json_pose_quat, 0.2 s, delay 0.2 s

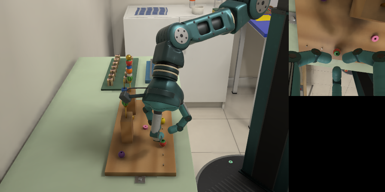R 552 23 54, 0 0 -100, -84 -54 0, 24, tips 0 -20 136, 18 10 136, -18 10 136. Base. Camera 927 484 504, -50 -71 -49, -81 58 -3
{"arm": {"position": [0.552, 0.023, 0.054], "rotation": [0.002, 0.878, -0.479, 0.001], "gripper": 0.024, "thumb": [0.000, -0.020, 0.136], "index": [0.018, 0.010, 0.136], "middle": [-0.018, 0.010, 0.136]}, "base": [0.000, 0.000, 0.000]}

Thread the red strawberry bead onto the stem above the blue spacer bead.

{"arm": {"position": [0.552, 0.022, 0.015], "rotation": [0.000, 0.878, -0.479, 0.003], "index": [0.017, 0.010, 0.136]}}
